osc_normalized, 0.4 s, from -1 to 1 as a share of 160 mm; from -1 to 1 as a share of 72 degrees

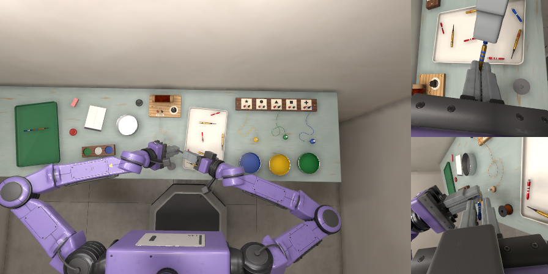R 400 -30 141, 37 78 -51, 5 -56 -83, 12. L 420 23 117, 27 -60 -75, -89 14 -43, 6. Base. Camera 341 -89 1169, 13 -1 -99, 2 -100 1

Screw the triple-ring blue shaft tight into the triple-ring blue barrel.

[0.001, 0.000, 0.004, -0.263, -0.553, 0.362, 0.74, 0.000, 0.000, 0.000, 0.000, 0.000, 0.000, 1.00, 0.000, 0.000, 0.000]
